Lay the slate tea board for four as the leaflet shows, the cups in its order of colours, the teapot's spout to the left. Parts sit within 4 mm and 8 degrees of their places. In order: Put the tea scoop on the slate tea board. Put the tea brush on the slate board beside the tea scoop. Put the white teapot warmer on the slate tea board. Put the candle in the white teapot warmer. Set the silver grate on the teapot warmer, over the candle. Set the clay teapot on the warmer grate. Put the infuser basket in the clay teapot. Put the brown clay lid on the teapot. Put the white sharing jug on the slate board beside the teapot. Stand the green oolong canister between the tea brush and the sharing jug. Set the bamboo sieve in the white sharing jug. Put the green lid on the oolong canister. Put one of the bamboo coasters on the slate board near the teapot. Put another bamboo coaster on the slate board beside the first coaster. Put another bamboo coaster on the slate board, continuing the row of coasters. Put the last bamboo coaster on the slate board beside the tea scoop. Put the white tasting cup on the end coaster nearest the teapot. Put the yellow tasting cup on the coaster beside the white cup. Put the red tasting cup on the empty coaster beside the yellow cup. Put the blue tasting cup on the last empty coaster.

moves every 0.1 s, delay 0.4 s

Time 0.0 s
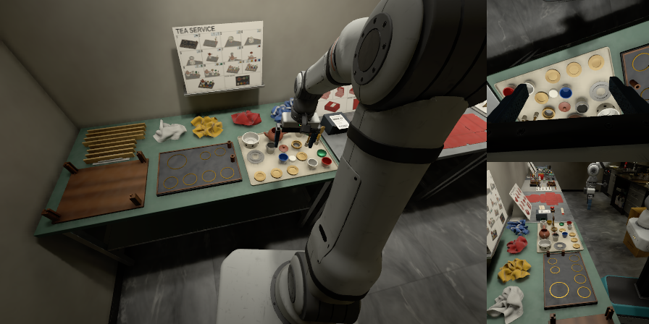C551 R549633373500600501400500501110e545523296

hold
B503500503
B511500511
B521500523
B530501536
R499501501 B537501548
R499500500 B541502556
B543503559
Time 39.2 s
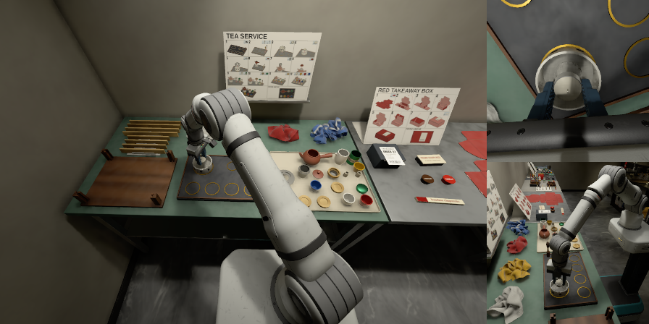C551 R454688400500600500464500407036e494573339

R500510500
R500505500
R500502500
R500501500500500500510
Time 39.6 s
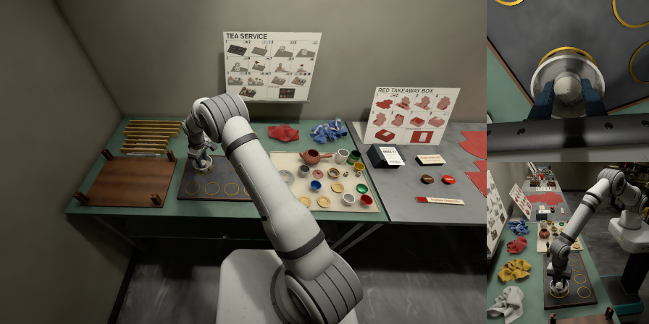C551 R454693400500600500464500407036e493577340

hold
hold
hold
hold
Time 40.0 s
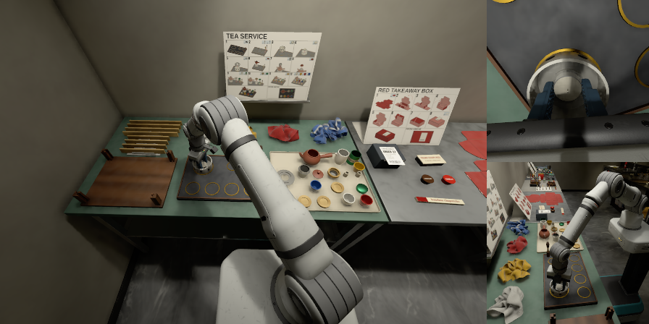C551 R454697400500600500464500407036e493579341

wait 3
R500486499500502501500
R501470499500505501534
R503456500500507500500
R506451499499509499500
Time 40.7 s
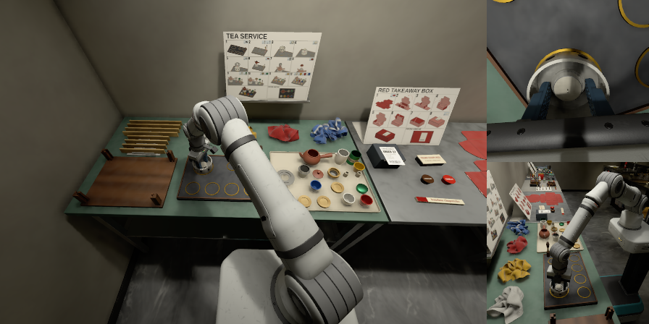C551 R454697400500600500464500407046e493579341

R514455498499509500500
R524464496500509500500
R538477494500509500500
R549488493500509500500
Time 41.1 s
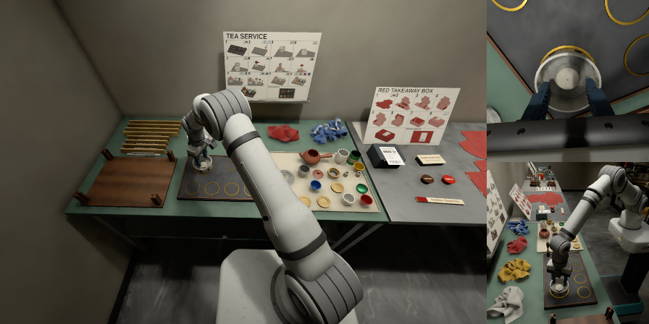C551 R454689400499600500460500408047e495572338

R554494493500509500500
R554495492500509499500
R554495492499509499500
R554495492499509500500
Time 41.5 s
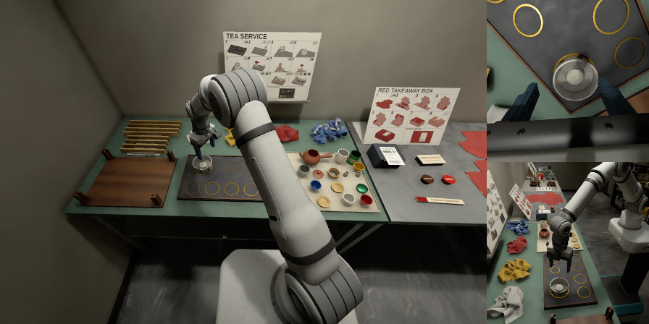C551 R465670399499600500446500416080e503558333

R554495492500509500500
R554495491500509499500
R553495492500509499500
R554495492500509500500
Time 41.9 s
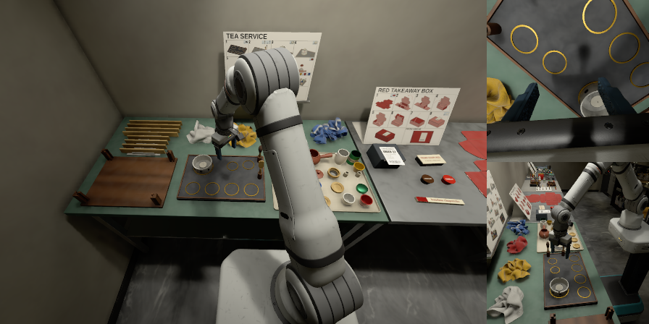C551 R489668396500600500435500424080e516549331

R554495492500509500500
R554495492500509499500
R553496492500509499500
R552498492500509500500
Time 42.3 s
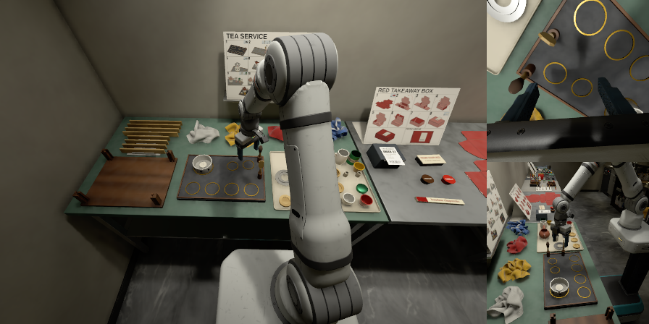C551 R512666393499600500425500434080e528543328

R546505493500509500500
R537516495499509499500
R524533497499509499500
R514546498500509499500
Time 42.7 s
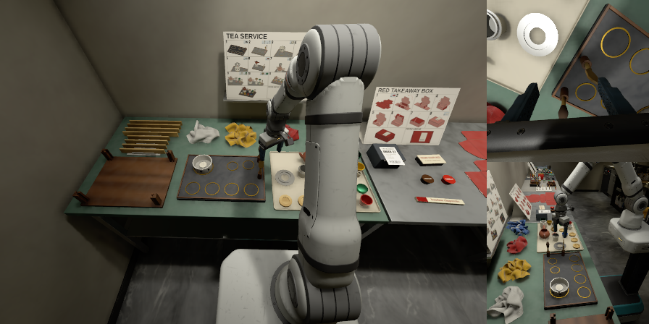C551 R536664389499600500417500445080e540539325

R507552498500509499500
R503550499500509500500
R501540500501509500500
R500528499501509500500
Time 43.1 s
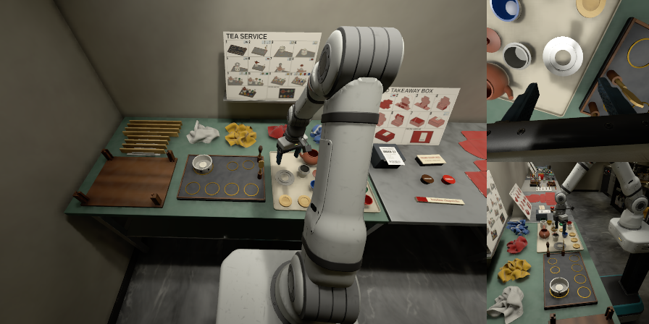C551 R553672387499600500410499457080e549542329

R500514499
R500504500500502500500
hold
hold
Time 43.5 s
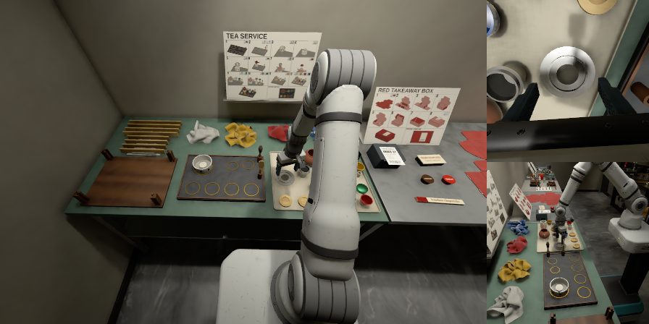C551 R555691387499600499405499468080e551554340

hold
hold
R500507500500500499500
R500513500
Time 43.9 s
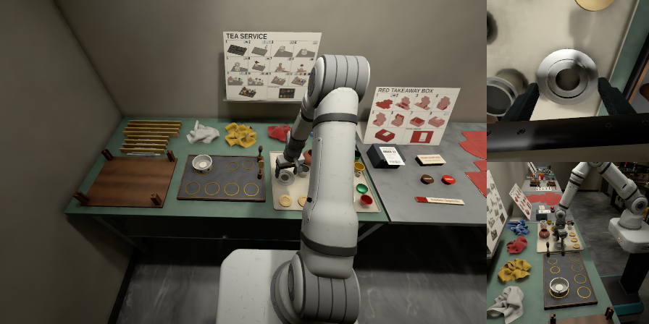C551 R555697387499600500403499475080e551556343

R500512501
R500507500
R500503499
hold
R500500500
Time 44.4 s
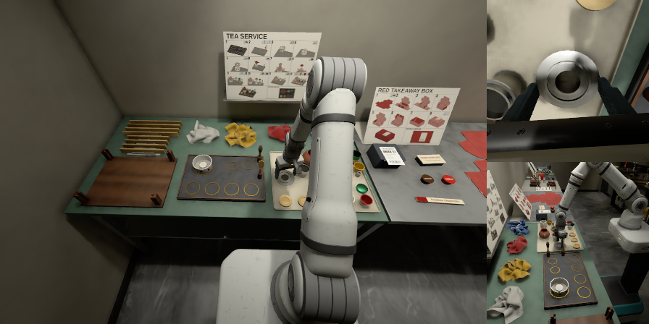C551 R555699387500600500403500475080e551558344

R500500500500500500477
hold
hold
hold
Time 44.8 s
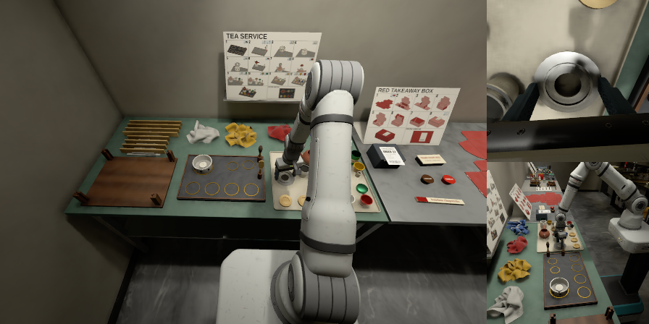C551 R555701387500600500403500475080e551560345

hold
hold
hold
hold
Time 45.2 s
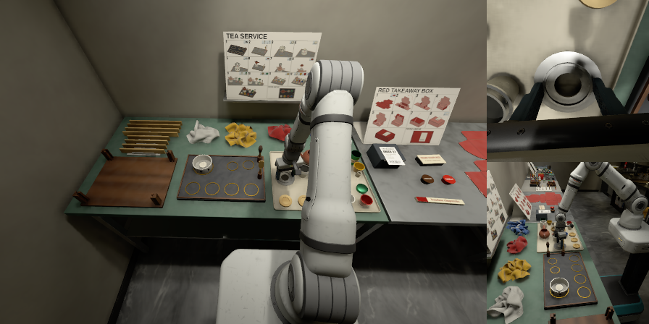C551 R555702387500600500403500475066e551560345

R500486500
R500472500
R498458500
R495450501
R491446502
R487447501
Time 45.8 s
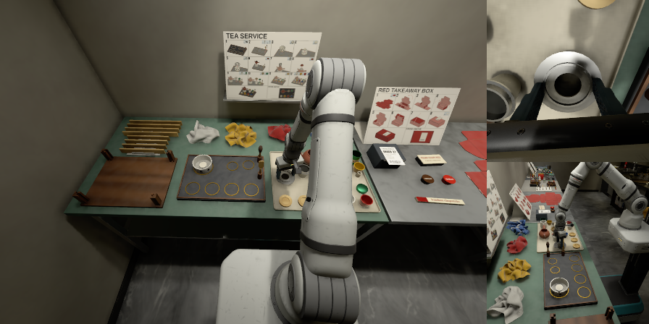C551 R555698387500600500403500475066e551558344

R479451503
R470457505
R459469507
R451482507
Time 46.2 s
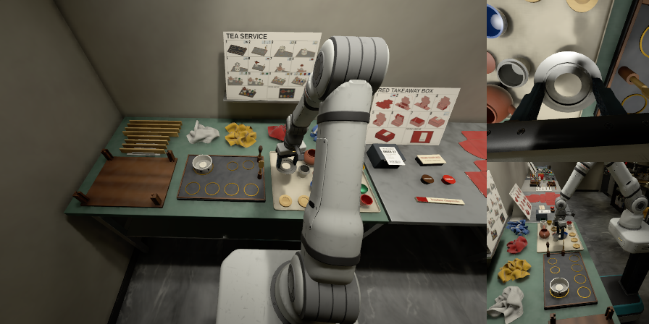C551 R552676387500600500403500475066e548545333

R448494508
R446501508
R446505508
R446506508
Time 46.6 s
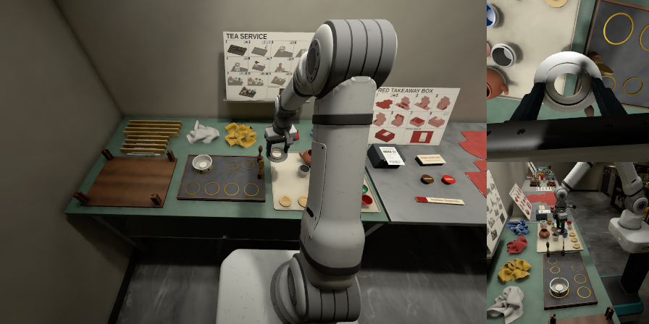C551 R537660389501600500403501475066e542537323

R446506508
R446506507
R446506508
R446506508
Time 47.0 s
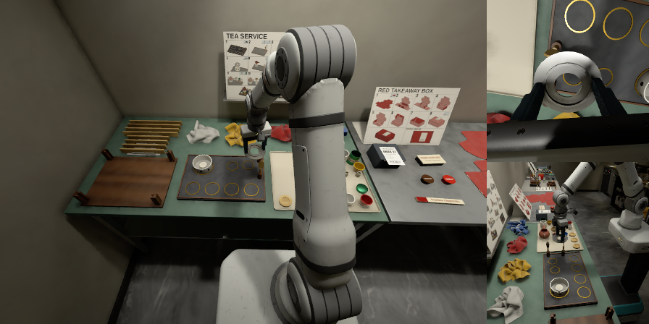C551 R513660393501600500403501475066e530539325

R446507508
R446508508
R447512507
R450518507
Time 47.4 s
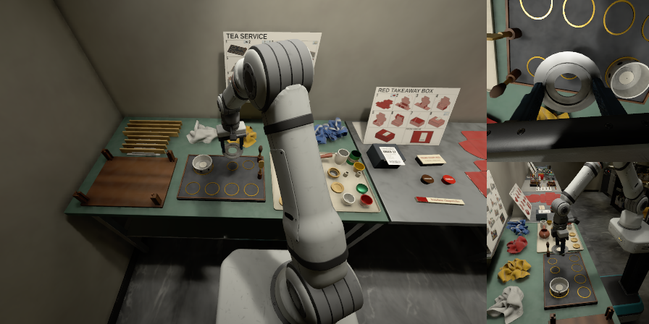C551 R492663395501600500403501475066e518546328

R459529506
R469537505
R482534503
R493526501
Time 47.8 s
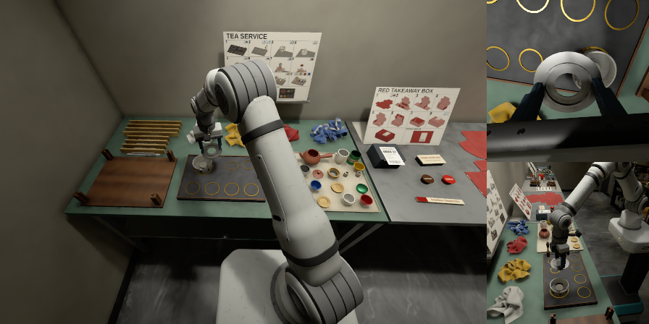C551 R466668399501600500403500475066e505555332

R499514499
R501504499500501500500
R501500500500501500500
hold
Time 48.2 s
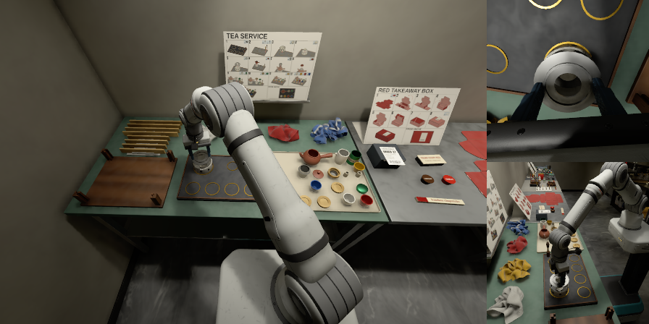C551 R454682400500600500403500475066e496569337

hold
R500504500
R501508500
R501509500
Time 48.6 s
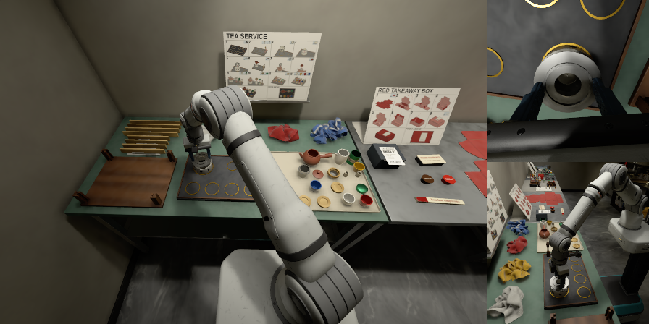C551 R454684400500600500403500476066e495571338

R500508500
R500505500
R500502500500500500511
hold
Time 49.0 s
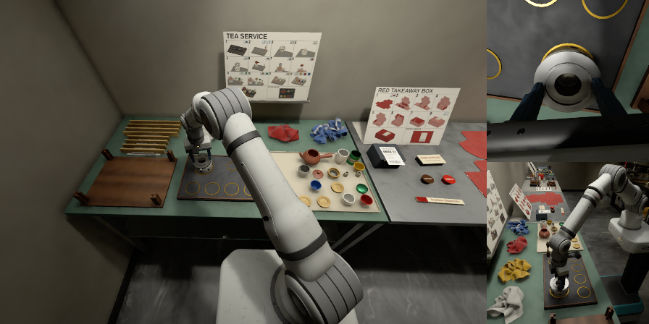C551 R454687400500600500403500476066e495572338

hold
hold
hold
hold
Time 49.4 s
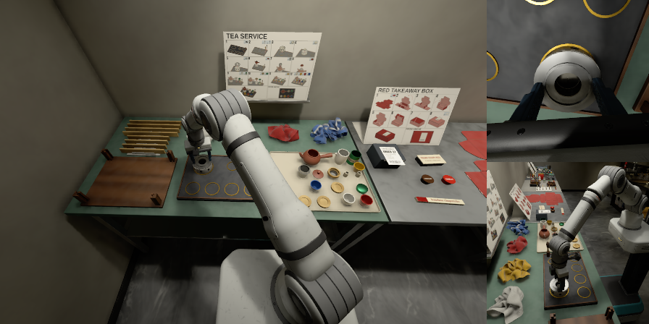C551 R454689401500600500403500476071e494574339

R501486500500496500500
R503471500500493500531
R511460501500490500500
R521457501500489500500
R534463503500488500500
R545473504500488500500
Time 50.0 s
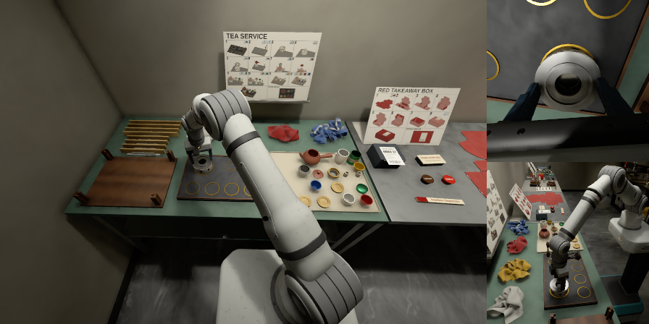C551 R454688400500600500403500475077e495572338

R551485505500488500500
R553494505500488500500
R553500504500488500500
R554503504500489500500
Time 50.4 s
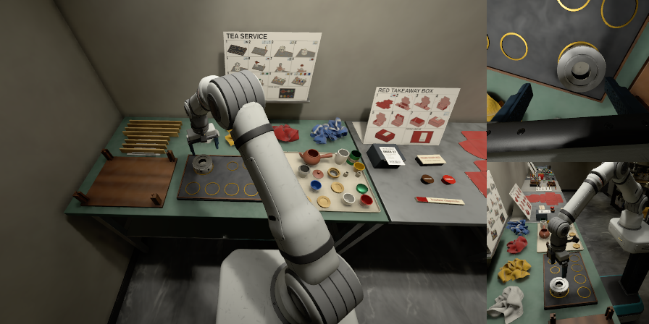C551 R463670401500600500409500458102e502560334

R554505505500489499500
R554505505500488499500
R553505505500488500500
R554505504500488500500
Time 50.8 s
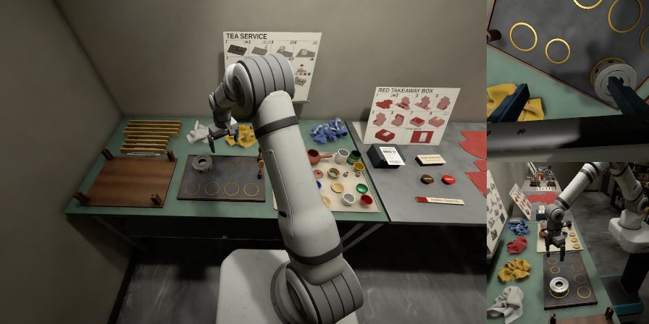C551 R486666404499600500418500442108e515553334

R554505504500488499500
R553506504500488499500
R553506505500488500500
R554505505500489500500
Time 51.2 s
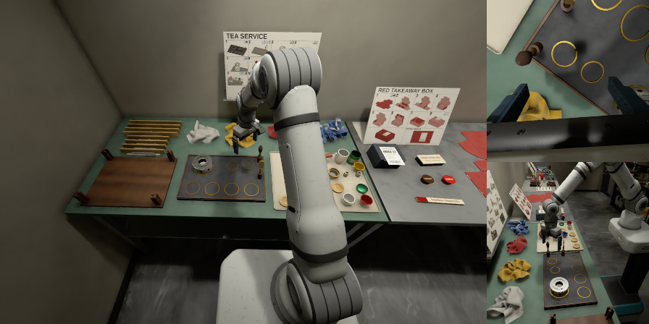C551 R510668406499600500430500429108e527551336

R554505505500489499500
R554505504500488499500
R554506504500488500500
R553507505500488500500
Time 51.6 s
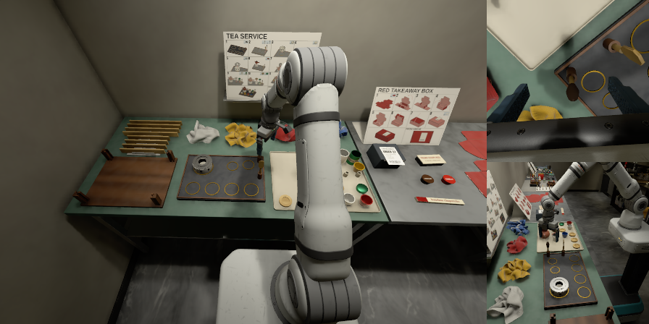C551 R533671408499600500445500417108e539551339

R553507505500488500500
R553508505501488499500
R552511504501489499500
R548514503500489500500
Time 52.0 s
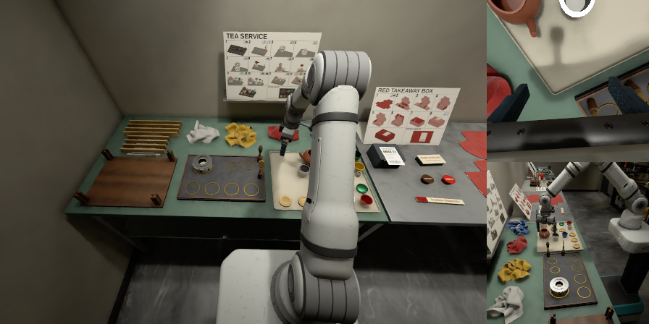C551 R554673410500600500458500409108e551554341

R535515503500488500500
R521515502500489500500
R508509501500493499500
R502503500
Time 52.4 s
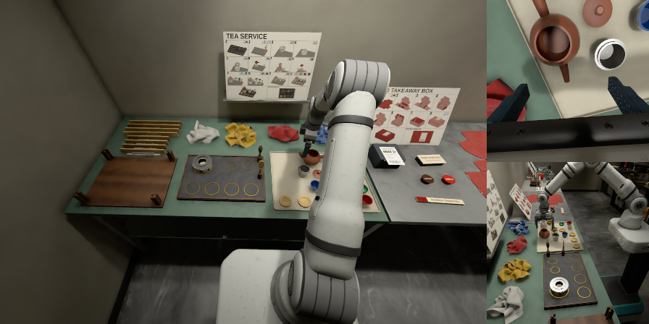C551 R580677413500600500477500403108e563560343

hold
hold
R499514500501502500500
R499528500501503500500
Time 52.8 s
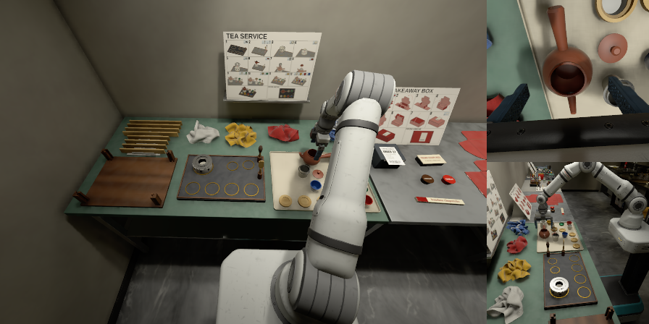C551 R591683414500600499492499400108e569566346

R499534500
R500530501
R500520500
R500510500
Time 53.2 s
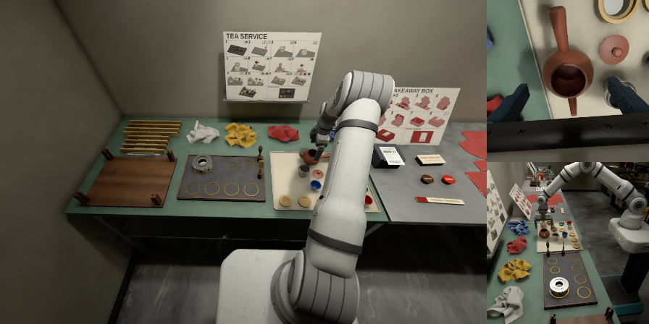C551 R591685414500600500492500400108e570567347

hold
hold
R500500499500500500471
hold
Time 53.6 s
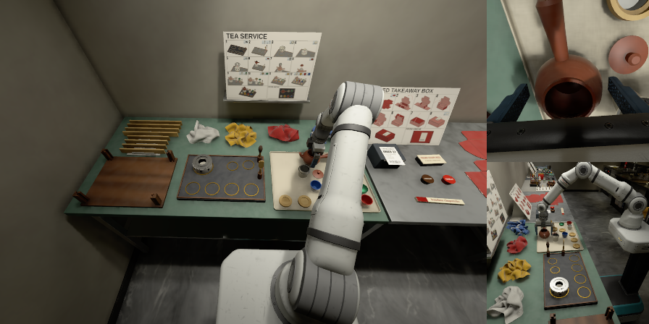C551 R591697414500600500490500400108e571575350

hold
hold
hold
hold
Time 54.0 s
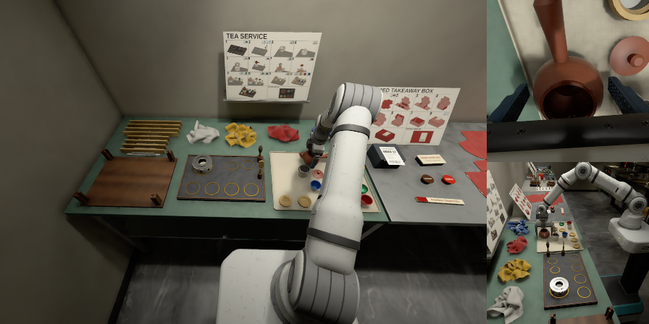C551 R591699414500600501490501400107e571576351

hold
hold
R500487500
R499473500
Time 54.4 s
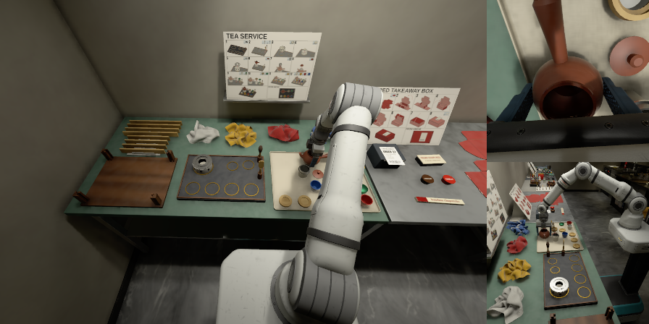C551 R591699414500600500490500400089e571576351

R497460500
R495452500
R491448500
R485449498
R477453497
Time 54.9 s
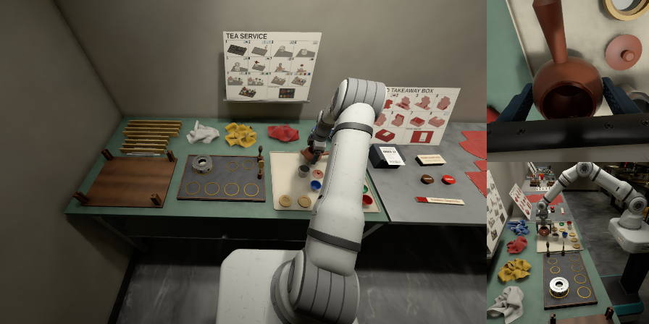C551 R590692414500600501490501400089e570572349

R469459497
R460468497
R454478496
R450489495
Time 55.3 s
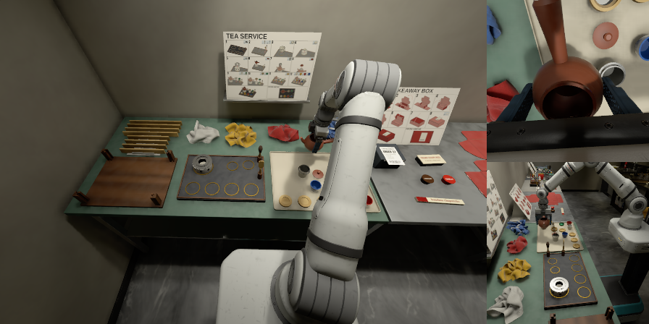C551 R585670414500600501490501400089e566559342

R448496495
R448501495
R448503495
R448505495
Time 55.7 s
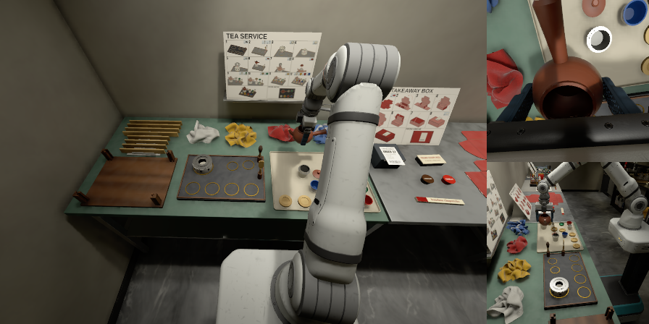C551 R567658412500600501490501401089e556549335

R448505496
R448505496
R448505495
R448505494
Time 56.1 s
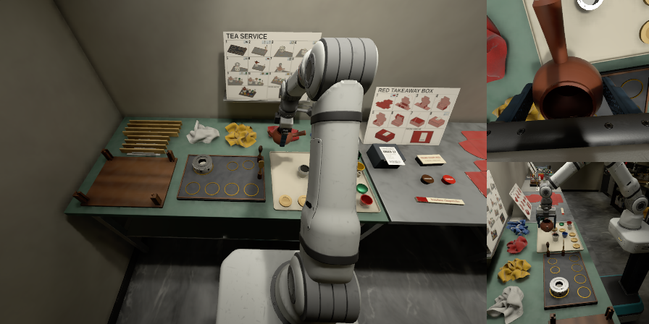C551 R544659409500600501490501401089e545546334

R448505495
R448505495
R448505495
R448505495
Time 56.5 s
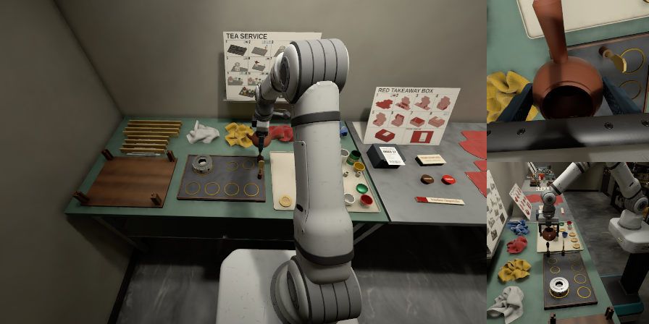C551 R524661408500600501490501400089e534547334

R448506496
R448506496
R448507495
R448509495
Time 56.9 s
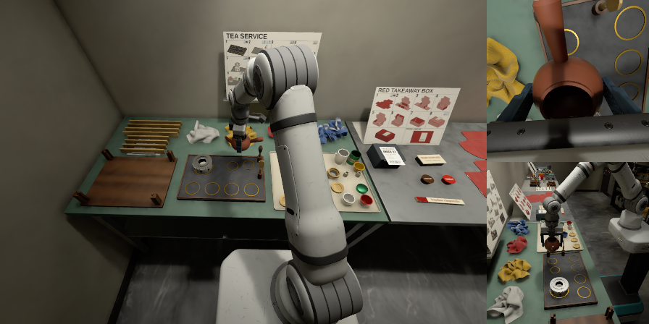C551 R498664405500600500490500401089e522549334

R449512495500500500500
R453518496
R460522496
R474523497
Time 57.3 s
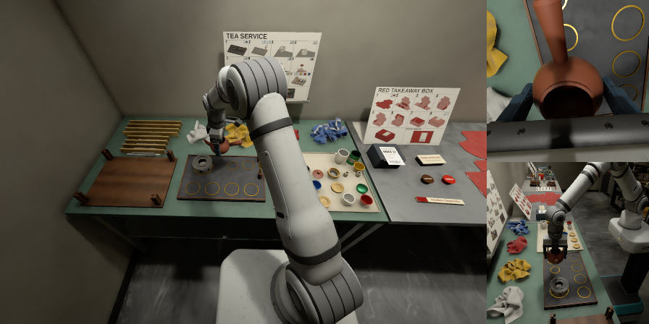C551 R475667403500600500490500400089e510555334

R487520499
R496512500
hold
hold
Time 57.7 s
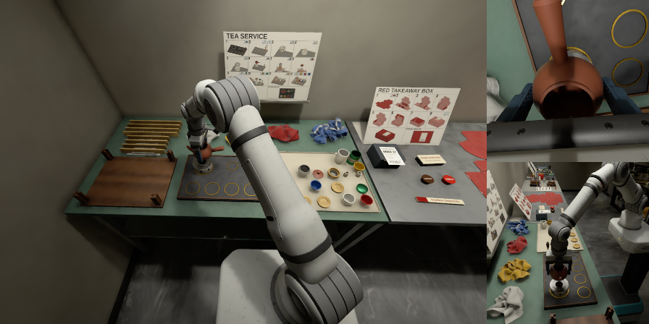C551 R456675401500600500490500400089e499564335

hold
hold
hold
R500504499
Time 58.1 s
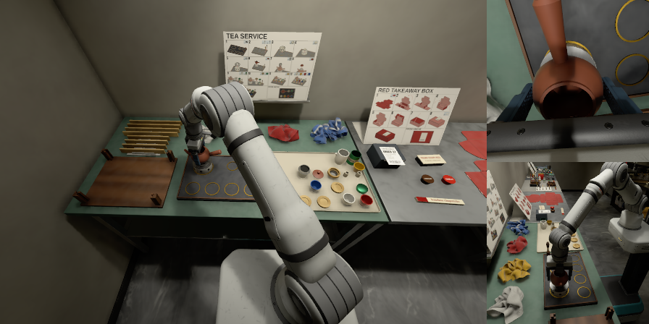C551 R454680401500600500490500401089e496569337

R500508499499500499500
R500509499
R500507500
R500504500
R500502500500500500510
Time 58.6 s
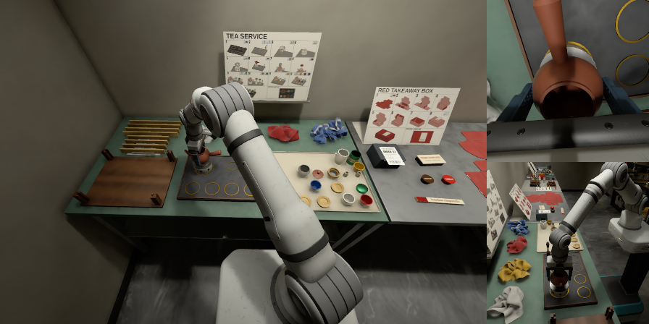C551 R454681400500600500490500401089e496569337

hold
hold
hold
hold
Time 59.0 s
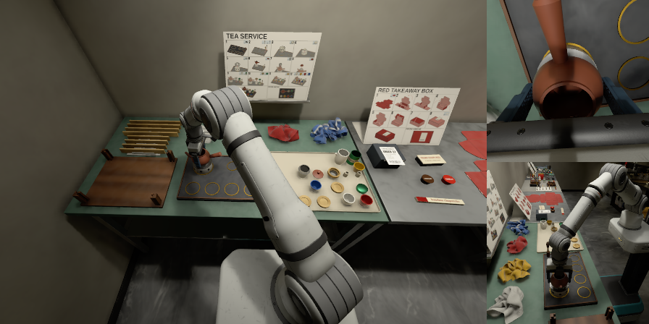C551 R454684400501600499490500401089e495571338

hold
R502487499500504500500
R505473499500508500500
R516464499501510500500
R528464498500512500464
R539471497500513500500
